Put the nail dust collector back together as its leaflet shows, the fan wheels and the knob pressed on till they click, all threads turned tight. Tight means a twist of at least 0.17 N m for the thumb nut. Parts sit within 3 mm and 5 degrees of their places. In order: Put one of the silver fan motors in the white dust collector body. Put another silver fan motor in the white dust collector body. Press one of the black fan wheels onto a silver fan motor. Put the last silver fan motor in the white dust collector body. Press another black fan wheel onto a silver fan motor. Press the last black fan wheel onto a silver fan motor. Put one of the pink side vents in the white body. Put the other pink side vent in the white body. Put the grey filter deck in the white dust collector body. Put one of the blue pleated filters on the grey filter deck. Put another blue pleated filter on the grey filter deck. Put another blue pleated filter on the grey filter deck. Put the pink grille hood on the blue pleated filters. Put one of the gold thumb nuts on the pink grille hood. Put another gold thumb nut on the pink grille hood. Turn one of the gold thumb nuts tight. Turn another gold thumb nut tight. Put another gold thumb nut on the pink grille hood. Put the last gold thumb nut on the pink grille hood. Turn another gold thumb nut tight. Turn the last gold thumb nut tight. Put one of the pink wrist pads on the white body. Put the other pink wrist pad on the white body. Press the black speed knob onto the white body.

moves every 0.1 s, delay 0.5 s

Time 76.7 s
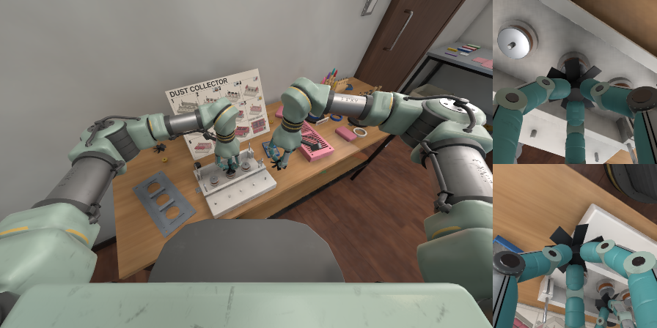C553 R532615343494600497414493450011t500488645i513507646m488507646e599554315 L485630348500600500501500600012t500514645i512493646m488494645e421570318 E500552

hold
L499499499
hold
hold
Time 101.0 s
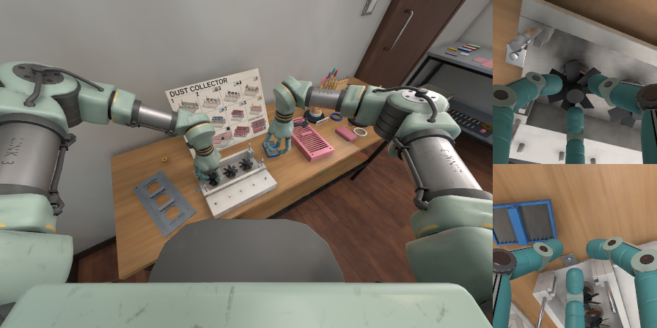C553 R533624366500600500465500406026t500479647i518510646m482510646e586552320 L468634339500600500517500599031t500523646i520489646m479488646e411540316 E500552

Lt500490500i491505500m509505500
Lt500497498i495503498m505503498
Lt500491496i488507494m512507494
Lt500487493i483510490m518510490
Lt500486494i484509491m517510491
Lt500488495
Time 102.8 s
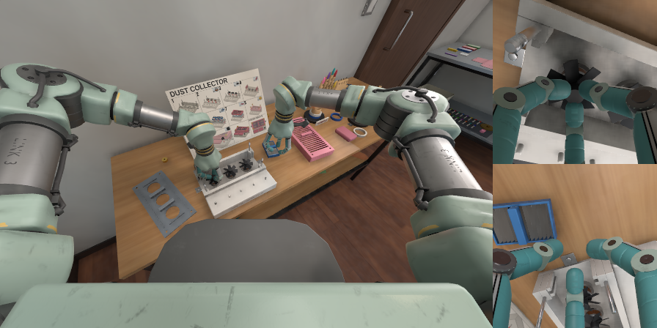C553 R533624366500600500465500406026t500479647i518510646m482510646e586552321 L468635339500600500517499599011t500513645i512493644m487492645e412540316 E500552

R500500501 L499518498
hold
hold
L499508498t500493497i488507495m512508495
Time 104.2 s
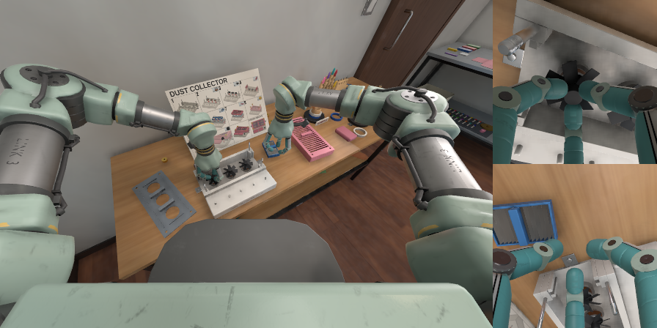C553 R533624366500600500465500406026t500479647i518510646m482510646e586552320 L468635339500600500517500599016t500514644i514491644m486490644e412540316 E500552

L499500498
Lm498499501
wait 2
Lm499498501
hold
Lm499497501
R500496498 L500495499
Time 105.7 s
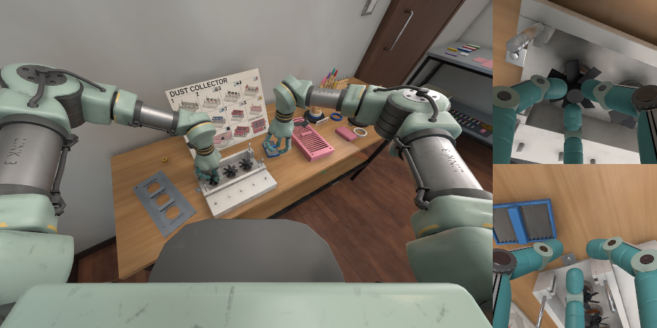C553 R532622365500600500465500406026t500479647i518510646m482510646e586551320 L468633338500600500517500599019t500516644i515491644m484489645e412539316 E500552

L569483490500507500500e561491515
L574489489500507500500
L572492489500507500500t500501500
L566494489500506500500
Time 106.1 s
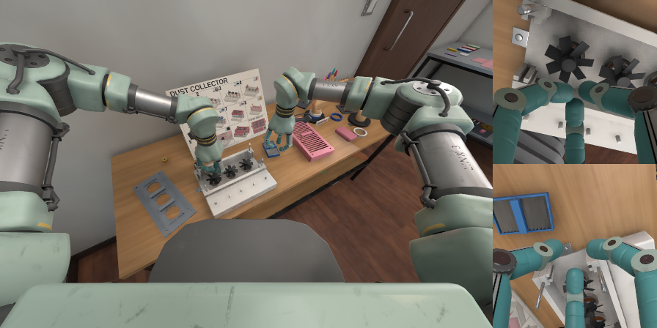C553 R532616364500600500465500406026t500479647i518510646m482510646e587547320 L475621338500600500521500598017t500518646i514492645m486492645e416531316 E500552

R500498499 L554496490500505500500
L541497492
L526498495500502499500
L514498497
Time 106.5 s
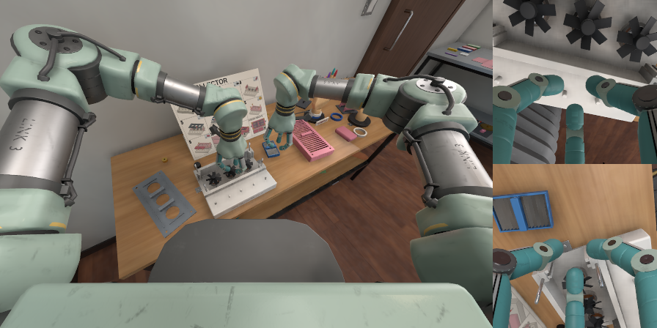C553 R532615363500600500465500406026t500479647i518510646m482510646e587546320 L496616336500600500528500596025t500521647i518490647m482490646e434528320 E500552

L506498498500501499500
hold
hold
hold
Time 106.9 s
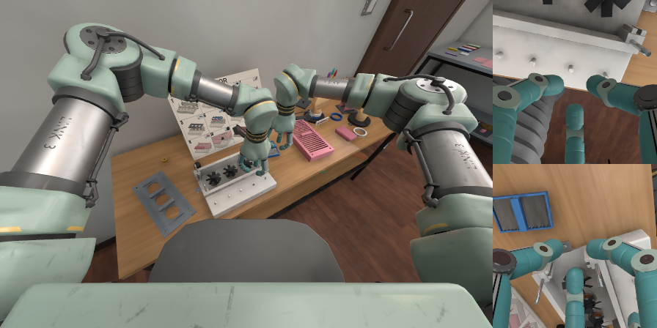C553 R532615364500600500465500406026t500479647i518510646m482510646e587546320 L510615333499600499533501595026t500521647i518490647m482490646e447529322 E500552

L499499499
B501497501
B502493502
B503488504
B504483506
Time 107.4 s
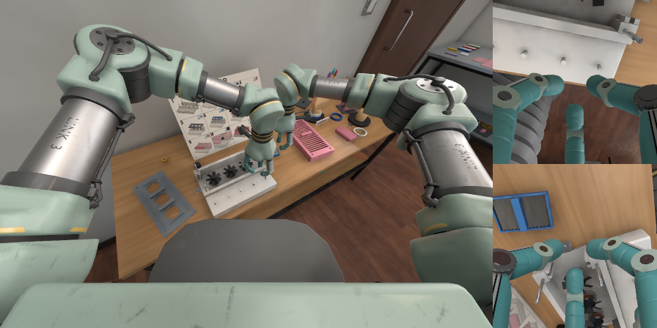C553 R532615364500600500465500406026t500479647i518510646m482510646e587546320 L512615333500600499533501594026t500521647i518490647m482490646e448529322 E500552

B506478507
B508473509
B509468510
B510463513
B512459514
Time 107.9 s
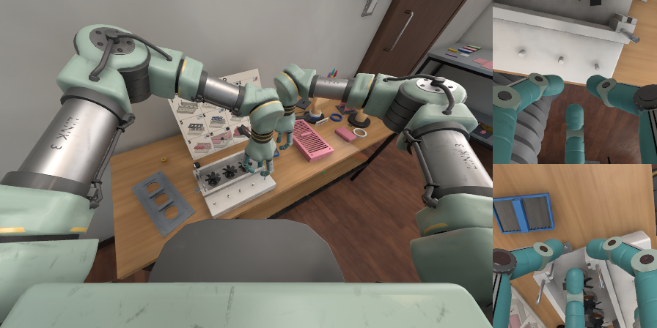C553 R532615364500600500465500406026t500479647i518510646m482510646e588546321 L512615333500600499533500594026t500521647i518490647m482490646e449529322 E500552

B513455515
B514450516
B515446518
B516443519
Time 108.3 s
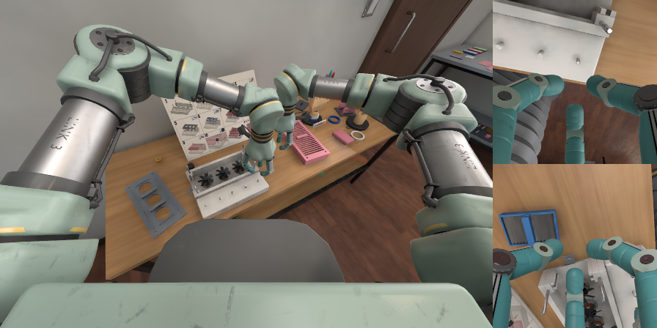C553 R532615364500600500465500406026t500479647i518510646m482510646e589546321 L512615333500600499533501594026t500521647i518490647m482490646e450529322 E500552

B517440520
B518437521
B519434522
B520432523
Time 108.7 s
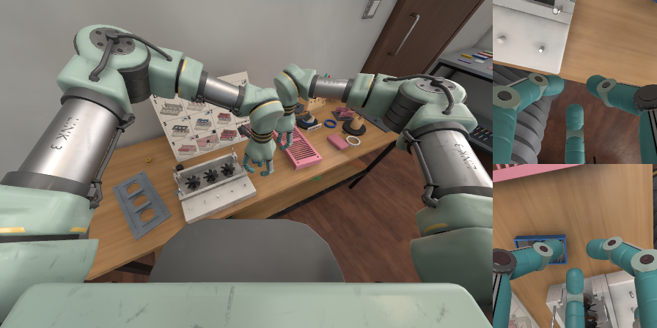C553 R532615364500600500465500406026t500479647i518510646m482510646e589546322 L512615333500600499533500594026t500521647i518490647m482490646e451529322 E500552

B521430523
B521428524
B521426524
B522425525
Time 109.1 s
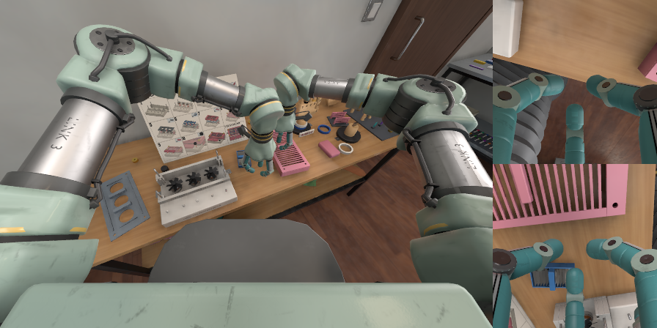C553 R532615364500600500465500406026t500479647i518510646m482510646e589546322 L512615334500600499533500594026t500521647i518490647m482490646e451529322 E500552

B522425525
B522425525
R499499499 B522425525
B522425525
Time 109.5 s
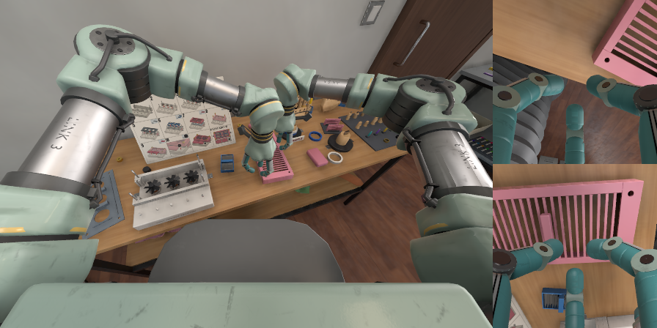C553 R532615364500600500465500406026t500479647i518510646m482510646e590546322 L512615333500600499533501594026t500521647i518490647m482490646e451529322 E500552

B522426525
B521427525
B521428524
B520429524
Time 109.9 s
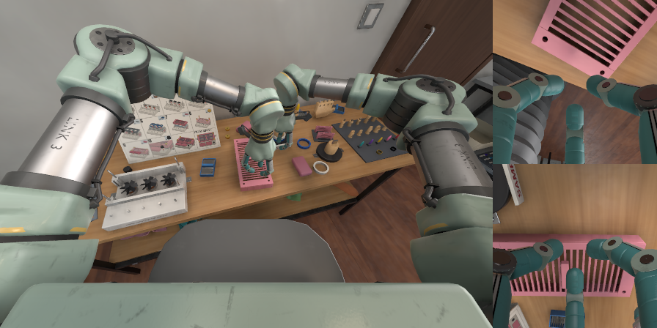C553 R532615364500600500465500406026t500479647i518510646m482510646e589546322 L512615333500600499533501594026t500521647i518490647m482490646e451529322 E500552

B520432523
B519434522
B518437521
B517440520
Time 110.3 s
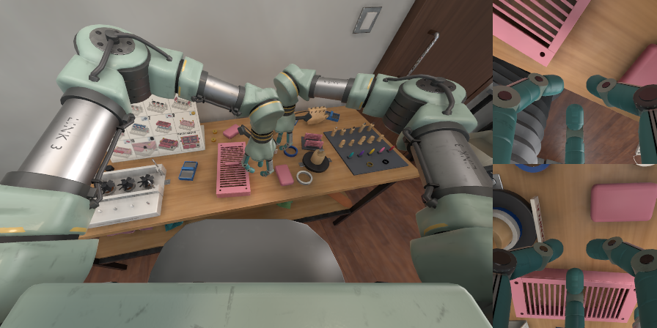C553 R532615364500600500465500406026t500479647i518510646m482510646e589546322 L512615333500600499533501594026t500521647i518490647m482490646e450529322 E500552

B516444519
B515447517
B514451516
B513455515
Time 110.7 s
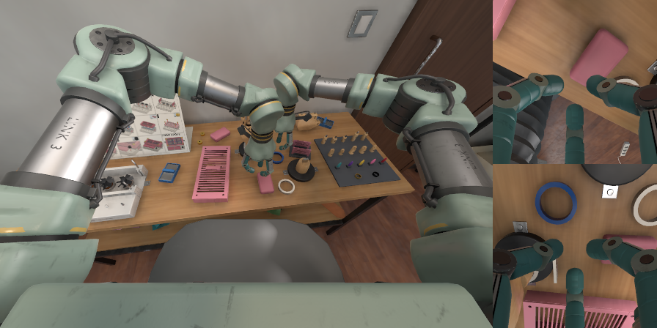C553 R531615363500600500465500406026t500479647i518510646m482510646e589546322 L512615333500600499533501594026t500521647i518490647m482490646e450529322 E500552

B512460514
B510464512
B509469510
B507473509
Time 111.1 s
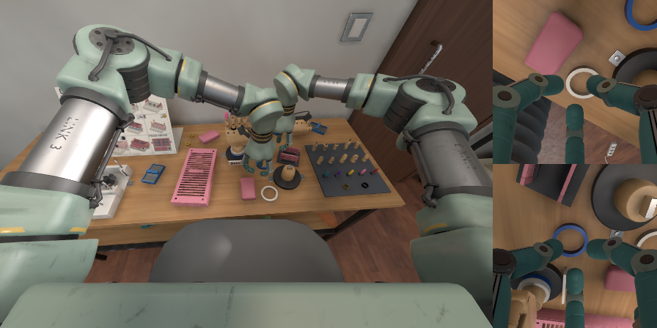C553 R531615363500600500465500406026t500479647i518510646m482510646e588546321 L512615333500600499533501594026t500521647i518490647m482490646e449529322 E500552

B506478508
B504483506
B503489504
B502494502
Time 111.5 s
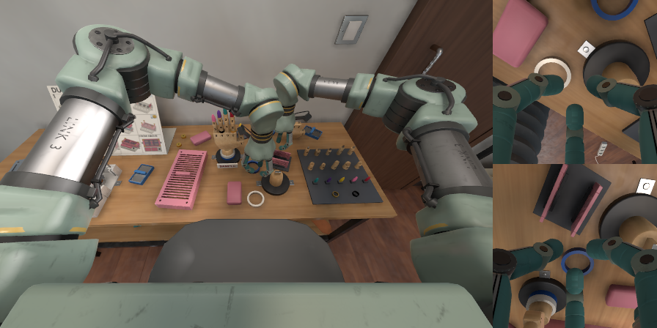C553 R531615363500600500465500406026t500479647i518510646m482510646e587546320 L511615333500600499533501594026t500521647i518490647m482490646e448529322 E500552

hold
hold
hold
hold
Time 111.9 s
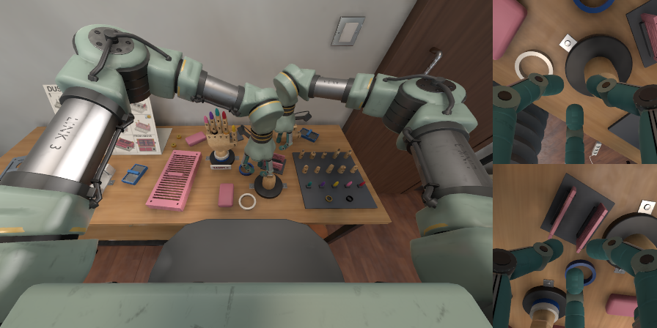C553 R531615363500600500465500406026t500479647i518510646m482510646e586546320 L511615333500600499533501594026t500521647i518490647m482490646e447529321 E500552

hold
hold
hold
hold
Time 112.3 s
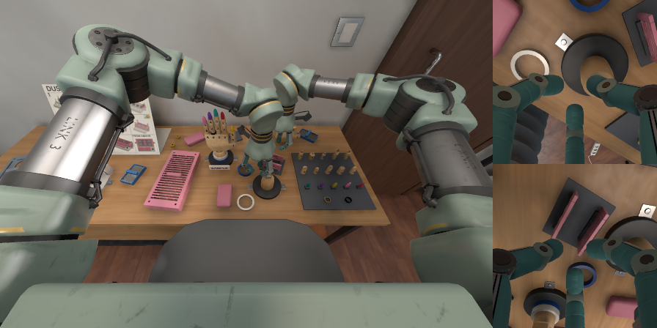C553 R531615363500600500465500406026t500479647i518510646m482510646e587546320 L512615333500600499533501594026t500521647i518490647m482490646e448529322 E500552

R499506501
R500515503
R501528507
R502538509500499500500
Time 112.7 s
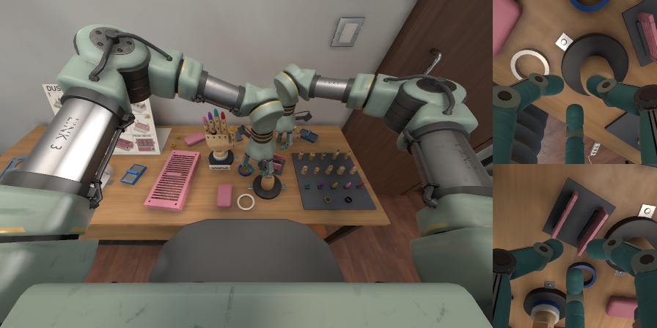C553 R532615363500600500465500406026t500479647i518510646m482510646e587546320 L512615333500600499533501594026t500521647i518490647m482490646e448529322 E500552

R502543509
R501543507
R500535503
R500526501t500505500i497498501m503498501
R500516500
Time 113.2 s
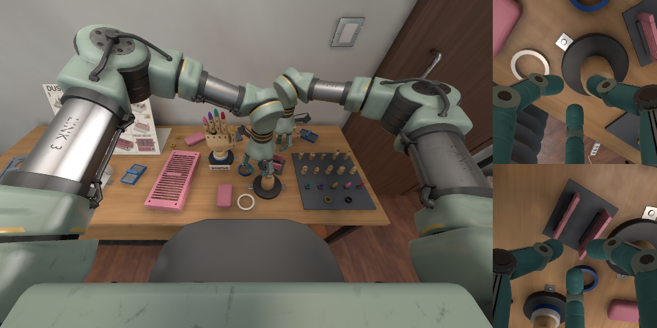C553 R532620365500600500465500406026t500479647i518510646m482510646e585550321 L512615333500600499533501594026t500521647i518490647m482490646e448529322 E500552

R500509499t500506500i496498500m504498500
Rt500506500i495497500m506497500
Rt500505500i495497500
Rt500506500i495497500m505497500
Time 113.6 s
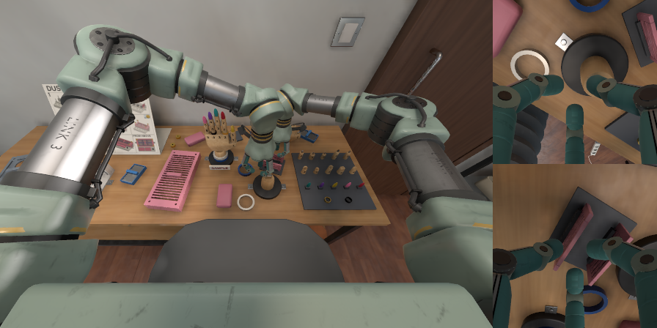C553 R532632367500600500466500406026t500479647i518510646m482510646e583558321 L512615333500600499533501594026t500521647i518490647m482490646e448529322 E500552

Ri494497499m506497499
Rt500500499i494496499m501499499
Ri494496499
Ri494496499m500499499
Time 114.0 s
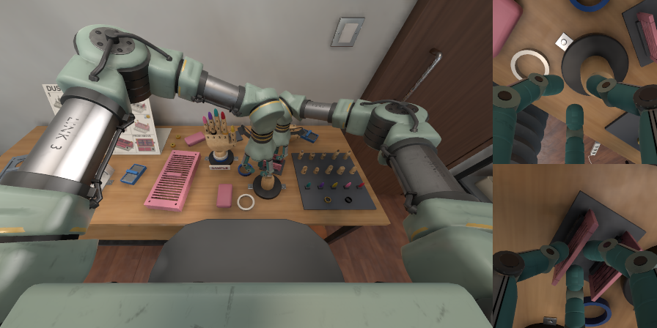C553 R532636367500600500466500406013t500487647i514508647m487508647e583560321 L512615333500600499533501594026t500521647i518490647m482490646e448529322 E500552

Rt500506497i496497497m505496497
Rt500512495i492494493m512493494
R498498499t500516492i487491489m516490490
Rt500515493i486489490
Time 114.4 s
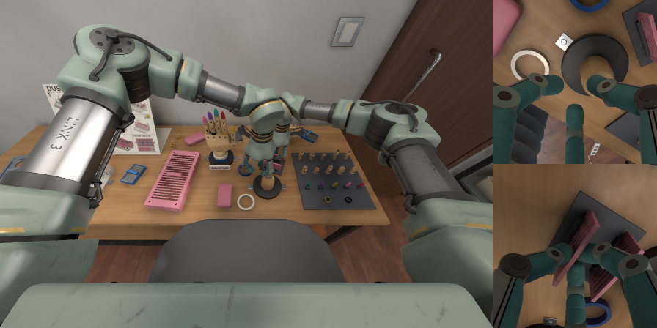C553 R532636367500600500466500406007t500488647i509506648m490507647e583560321 L512615333500600499533501594026t500521647i518490647m482490646e448529322 E500552

Ri487489490
Rm512490491
hold
hold
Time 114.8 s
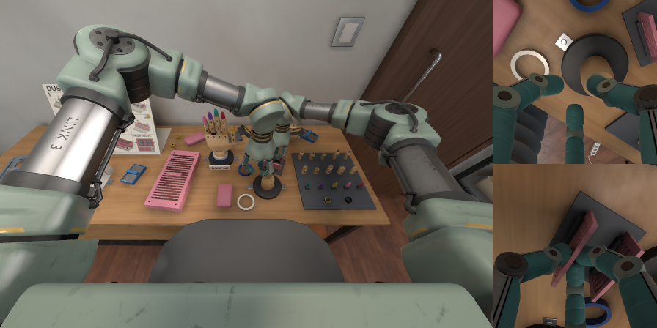C553 R532636367500600500466500406002t500489646i506505646m493505646e583560321 L512615333500600499533501594026t500521647i518490647m482490646e448529322 E500552

R500490498500501500500
R500481497500503501500
R503470494499513503500i488488491m512489492
R508464489498524506500
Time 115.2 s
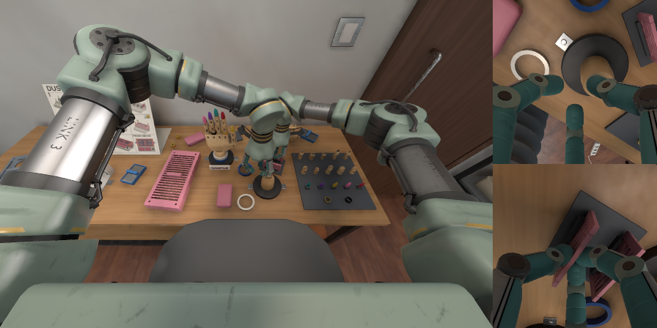C553 R532636367500600500466500406001t500490647i506505646m494505645e583560321 L512615333500600499533501594026t500521647i518490647m482490646e448529322 E500552

R515466481496535509500
R521471473495542512500 L500499500
R525477467493547513500m511488491 L504499504
R527480464491548513500 L509500511
R527482463489549512500 L516502520
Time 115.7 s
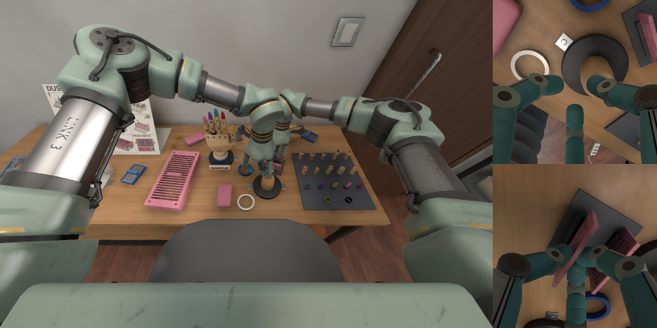C553 R533631367499600500461499408001t500489647i506505646m494505645e586556320 L512615333500600499533501594026t500521647i518490647m482490646e448529322 E500552

R527483464487547512500 L521503529
R525484465486544511500i485490489m514491490 L527506537
R523485468487538510500 L530509541
R519487473489530507500 L530512539
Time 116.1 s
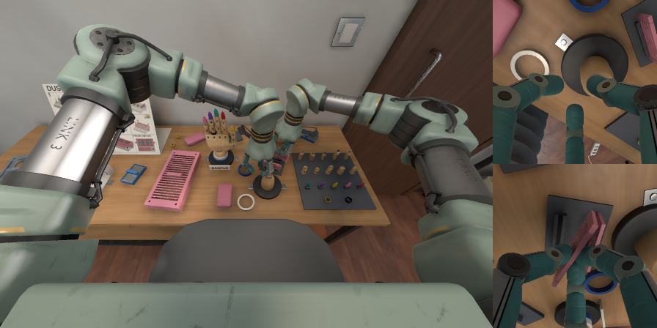C553 R538623360486599498427489432001t500489647i506505646m494505646e601557313 L512615334500600499533501594026t500521647i518490647m482490646e449529322 E500552

R515490479492522505500 L525515533
R509493486495513503500 L517516523
L509515514
L504511506
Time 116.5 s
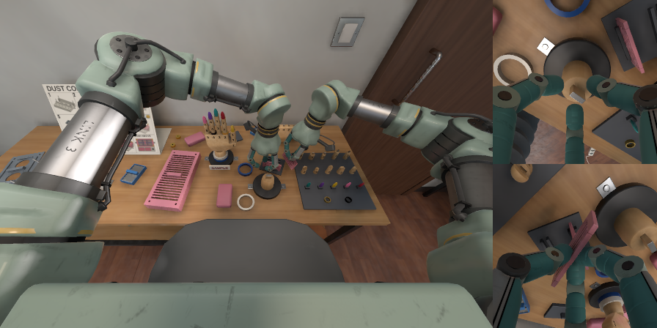C553 R546618349473596495407472475001t500489647i506505646m494505646e615560303 L519617343500600499533501594026t500521647i518490647m482490646e458534322 E500552

R499498499499501500500
R499498499 L500502500501500500500
hold
L499499499501500500500
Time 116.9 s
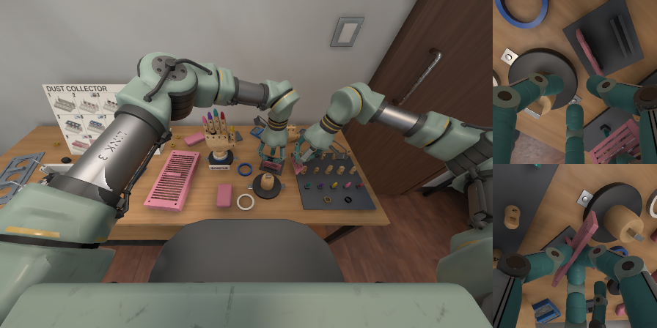C553 R550615343466594495406466500001t500489647i506505646m494505646e621562297 L526621353500600499533501594026t500521647i518490647m482490646e467540322 E500552

hold
hold
L499505500501501499500
L501513502500502499500
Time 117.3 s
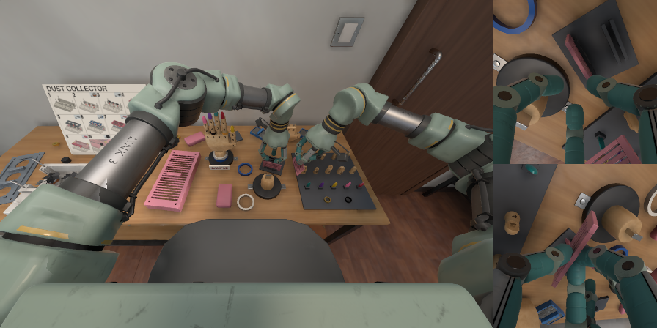C553 R550615343466594494406466501001t500489647i506505646m494505645e621562297 L527624354500600499533501594026t500521647i518490647m482490646e468542321 E500552

L501523502
L501529502500502500500
L500527501
L500522500t500496500i496503500m503502500
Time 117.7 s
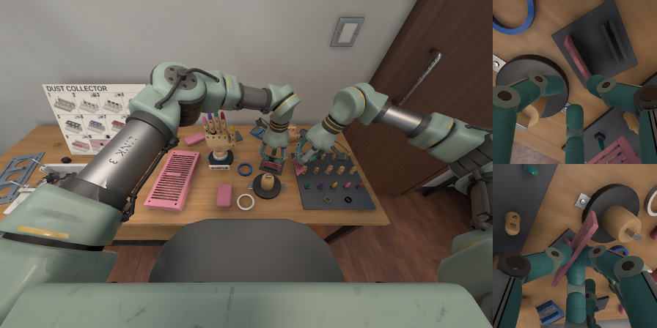C553 R550615343466594494406466501001t500489647i506505646m494505646e621561297 L527624354500600500534500594026t500521647i518490647m482490646e468542322 E500552

L500514499t500495500i495503500m504502500
L499508499t500495500i495503499m504502500
Lt500495500i494503499m504502500
Lt500495500i495503500m504503500
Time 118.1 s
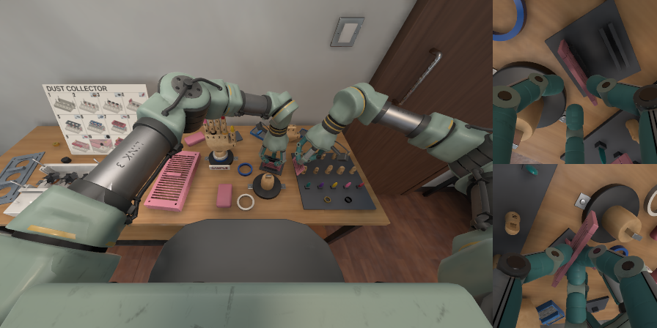C553 R550615343466594494406466501001t500489647i506505646m494505645e621561297 L527632355500600500535500593026t500521647i518490647m482490646e470548321 E500552

Rm513490490 Lt500495500i496502500m504503500
Li496503500m504503500
Lt500501500i495503500m505502500
Lt500501499i495504499m500500499
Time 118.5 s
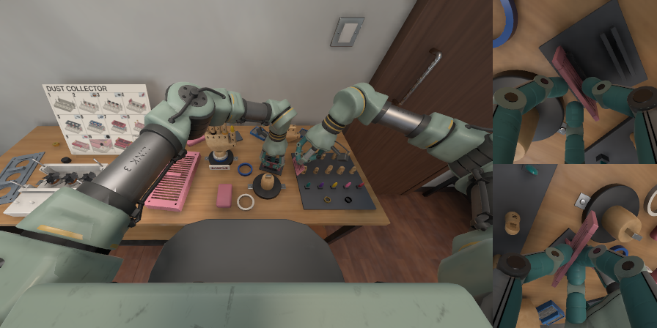C553 R550615343466594494406466501001t500489647i506505646m494505645e621561297 L528636356500600500536500593015t500515647i513493647m486492647e471551321 E500552

Lt500496498i496503497m503502498
Lt500490496i491506494m508505495
Lt500485494i486509490m514508492
L498498498t500485493i485510489m515509491
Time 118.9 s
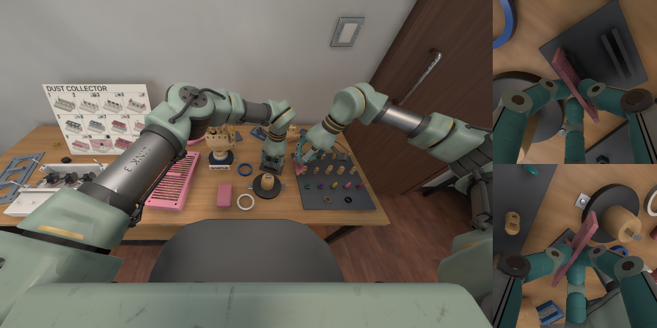C553 R550615343466594494406466501001t500489647i506505646m494505645e621561297 L528636356500600500536500593007t500513647i509494648m490494647e471551321 E500552

Li485511489
Lm513509491
hold
hold
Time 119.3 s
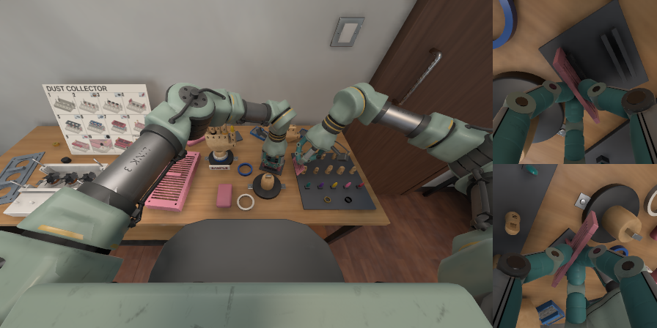C553 R550615343466594494406466501001t500489647i506505646m494505645e621561297 L528636356500600500536500593002t500511647i506495646m493495645e471551321 E500552

L499490498
L498480498500498499500
Rm512489491 L495465497500488498500
R498498498 L490455496499477496500
R493496497 L478451493498466494500
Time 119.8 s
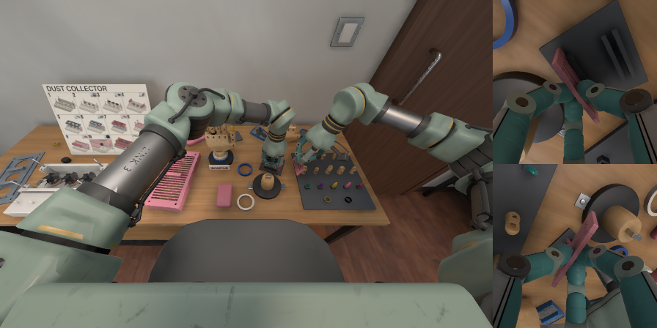C553 R550615343466594494406466501001t500489647i506505646m494505645e621561297 L527636356500600500536500593002t500511647i506495646m494495645e470551321 E500552

R486493496m514491491 L467453490496458493500
R477488494 L456462487495454492500
R469484492 L449472485494452492500
R465482490 L445481484493451492500
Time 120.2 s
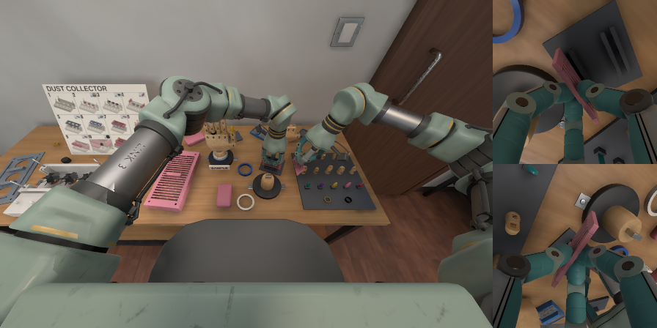C553 R550615343466594494406466501001t500489647i506505646m494505645e621561297 L527629355501600500528499596002t500511647i506495646m494495645e467545322 E500552

R465482490 L444485483492451492500
R471484492 L444488483490451493500
R478488493 L445489483489452493500
R486492495 L445490483488452493500i486512489
